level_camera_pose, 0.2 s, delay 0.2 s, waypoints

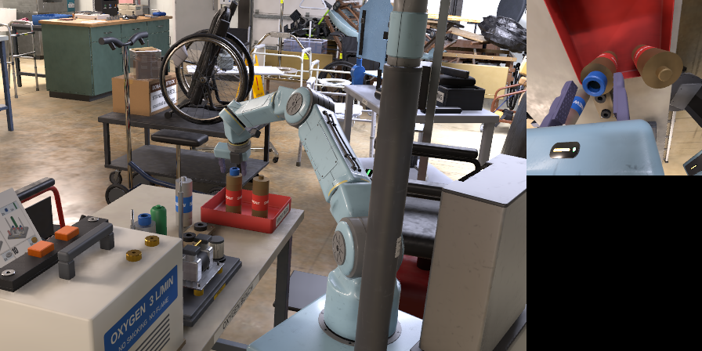R -43 563 1683, 11 94 32, 95 0 -32, 57. Base. Camera 735, 1 32 95, 100 -4 0
R489641671511594532595500468057 B500500500

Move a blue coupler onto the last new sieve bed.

R486641672511594532595500468057 B500501500
